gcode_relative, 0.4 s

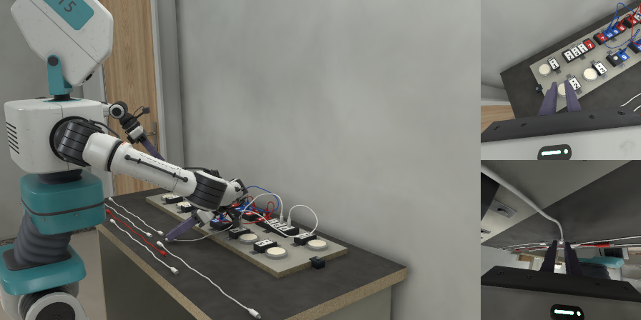R 345 -65 25, -59 57 -58, -70 -72 0, 19. L 501 338 179, 53 -23 -82, -39 -92 0, 19. Base. Camera -234 -1322 554, 55 81 -21, 82 -56 -3

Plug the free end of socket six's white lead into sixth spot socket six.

T1 G91 G1 X-0.1 Y0.0 Z-4.0 A0.1 B0.1 C0.0 S0.1
